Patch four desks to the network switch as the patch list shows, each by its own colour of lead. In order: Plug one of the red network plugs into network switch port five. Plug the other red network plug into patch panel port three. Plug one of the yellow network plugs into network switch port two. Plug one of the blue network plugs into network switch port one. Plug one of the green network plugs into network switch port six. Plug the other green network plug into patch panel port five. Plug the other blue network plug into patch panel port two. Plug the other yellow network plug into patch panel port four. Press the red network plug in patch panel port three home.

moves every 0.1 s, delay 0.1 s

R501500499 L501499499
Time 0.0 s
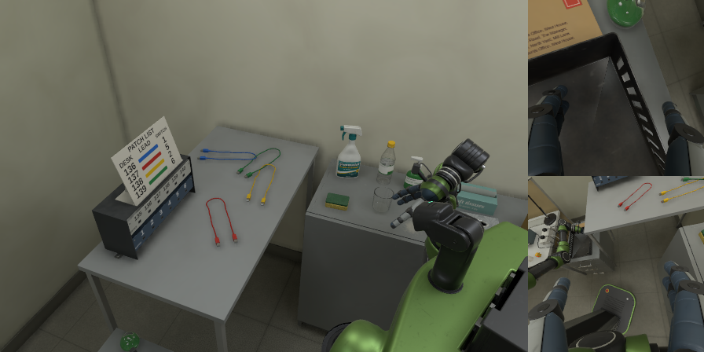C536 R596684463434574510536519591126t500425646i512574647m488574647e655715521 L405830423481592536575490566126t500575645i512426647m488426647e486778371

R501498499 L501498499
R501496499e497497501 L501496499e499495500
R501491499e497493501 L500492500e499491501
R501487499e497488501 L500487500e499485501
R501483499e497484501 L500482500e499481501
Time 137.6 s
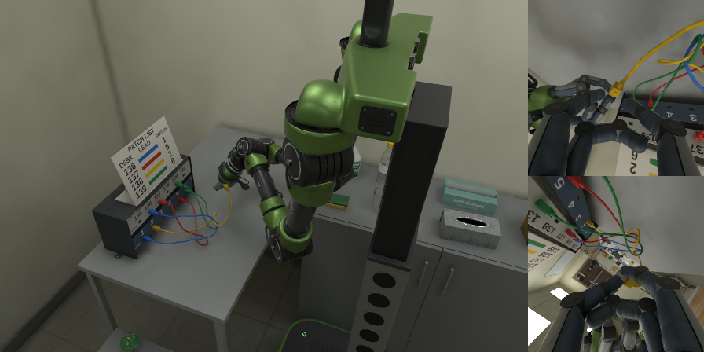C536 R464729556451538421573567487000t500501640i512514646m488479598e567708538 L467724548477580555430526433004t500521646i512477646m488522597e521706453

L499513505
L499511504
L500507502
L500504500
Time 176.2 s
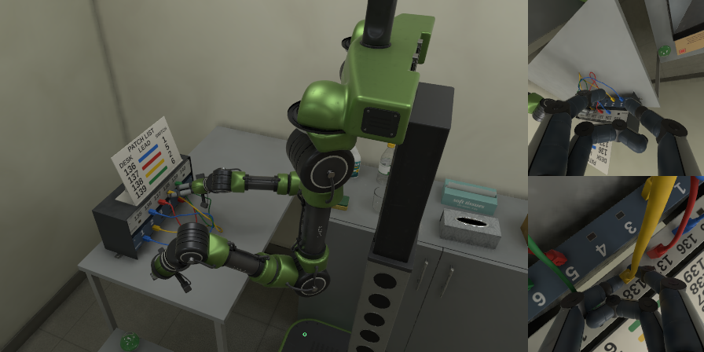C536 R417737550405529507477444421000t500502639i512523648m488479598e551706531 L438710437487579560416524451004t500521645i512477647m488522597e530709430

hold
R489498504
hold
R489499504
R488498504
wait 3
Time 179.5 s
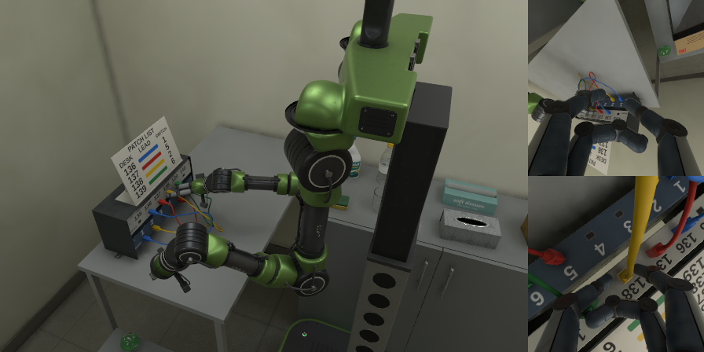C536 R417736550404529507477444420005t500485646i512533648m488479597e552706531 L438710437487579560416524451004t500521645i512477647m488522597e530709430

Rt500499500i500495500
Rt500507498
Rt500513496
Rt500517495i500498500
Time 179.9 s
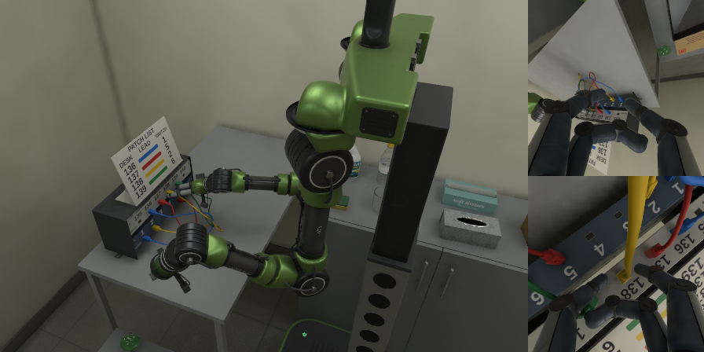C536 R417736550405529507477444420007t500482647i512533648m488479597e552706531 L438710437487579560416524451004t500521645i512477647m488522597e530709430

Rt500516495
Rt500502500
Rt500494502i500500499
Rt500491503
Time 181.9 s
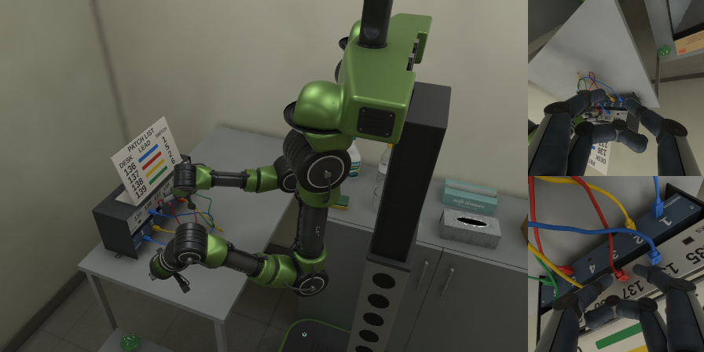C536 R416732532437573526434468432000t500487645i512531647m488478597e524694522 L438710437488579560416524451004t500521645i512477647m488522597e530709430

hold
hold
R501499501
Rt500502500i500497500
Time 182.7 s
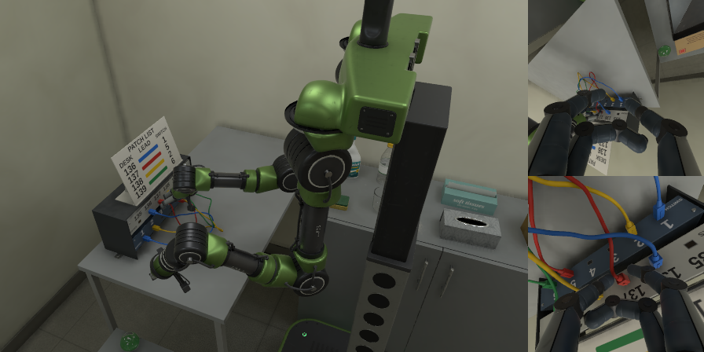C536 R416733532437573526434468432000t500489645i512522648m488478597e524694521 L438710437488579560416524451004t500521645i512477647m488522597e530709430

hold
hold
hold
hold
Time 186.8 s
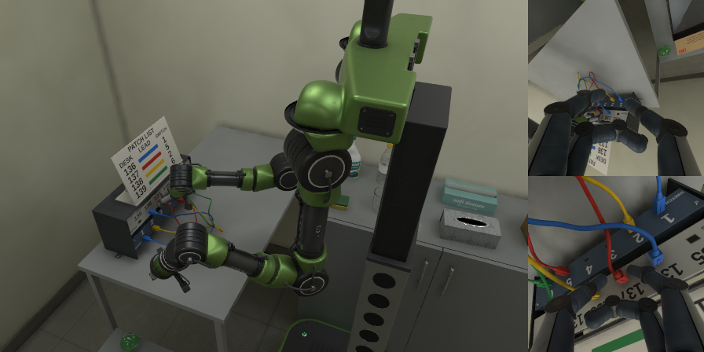C536 R413733533437573526434468432005t500479645i512523647m488478597e522693522 L438710437488579560416524451004t500521645i512477647m488522597e530709430

R547466506501493498500
R558470514501490497500
R565474520501487497500
R568477524501486497500
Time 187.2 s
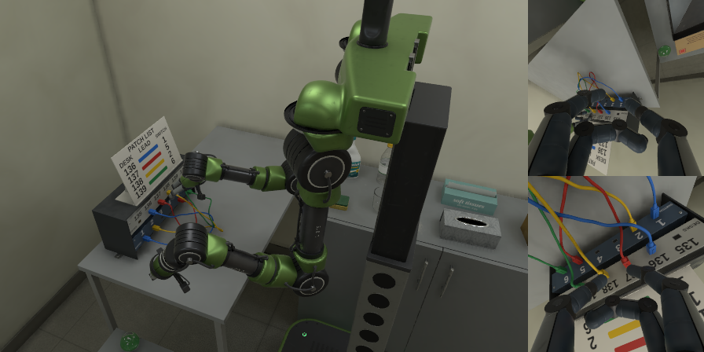C536 R427722534437574522438469427005t500479645i512523647m488478597e533699524 L438710437488579560416524451004t500521645i512477647m488522597e530709430

R568479524501486497500
R562480522501487498500
R554483519501489499500
R536489512501492499500
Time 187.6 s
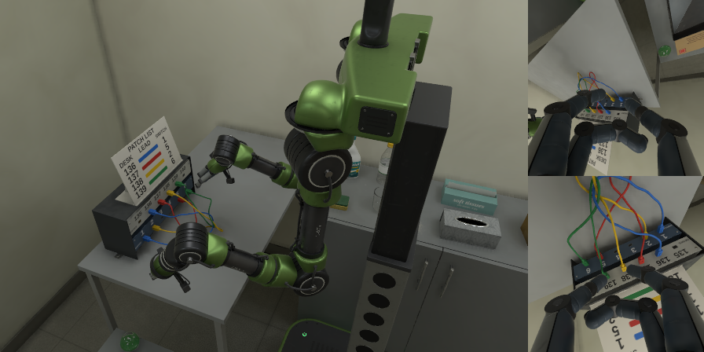C536 R449715541436576512450472418005t500479645i512523647m488478597e552706528 L438710438488579560416524451004t500521645i512477647m488522597e530709430

R519494507
R506498502
hold
hold
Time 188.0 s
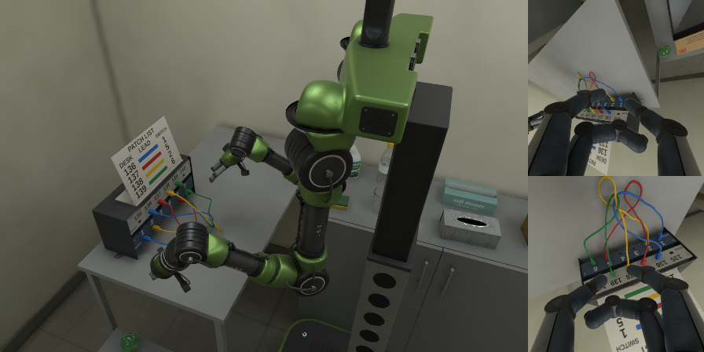C536 R458712544436577508456473415005t500479645i512523647m488478597e560708530 L438710438487579560416524451004t500521645i512477647m488522597e530709430

hold
hold
hold
hold
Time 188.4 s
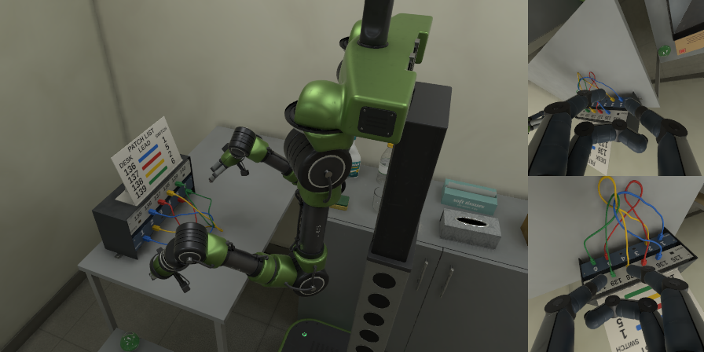C536 R457712544436577508456473415005t500479645i512523647m488478597e560708530 L438710438488579560416524451004t500521645i512477647m488522597e530709430

hold
hold
hold
hold
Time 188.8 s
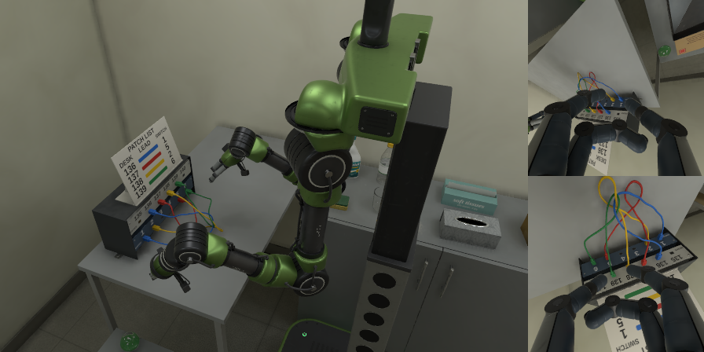C536 R457712544436577509456473415005t500479645i512523647m488478597e560708530 L438710438488579560416524451004t500521645i512477647m488522597e530709430

hold
hold
hold
hold
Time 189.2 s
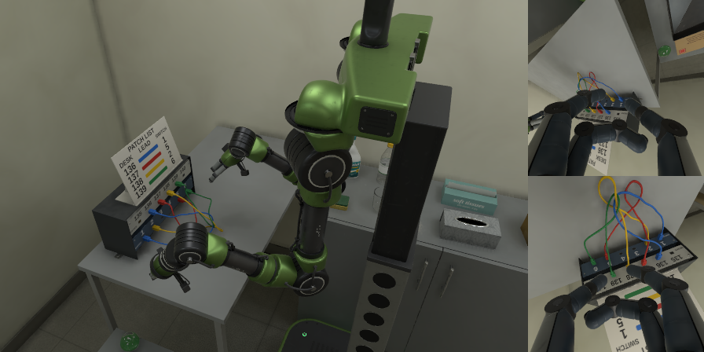C536 R457712544436577509456473415005t500479645i512523647m488478597e560708530 L438710438488579560416524451004t500521645i512477647m488522597e530709430

done
